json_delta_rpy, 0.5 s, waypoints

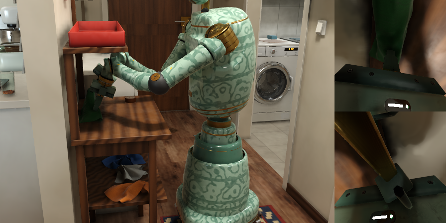R 628 -82 885, 67 1 -75, 75 0 67, 0. L 614 31 826, 38 -1 -92, -92 0 -38, 0. Base. Camera 572 1622 1324, -17 -93 -31, -98 18 0

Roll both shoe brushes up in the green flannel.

{"right": {"position": {"x": 24.3, "y": 3.7, "z": -1.6}, "rotation": {"roll": 0.1, "pitch": -0.2, "yaw": 0.0}}, "left": {"position": {"x": -0.1, "y": -0.1, "z": -1.7}, "rotation": {"roll": 0.0, "pitch": 0.1, "yaw": 0.0}}, "base": {"forward": 0.1, "left": -0.1, "turn_left": 0.0}}
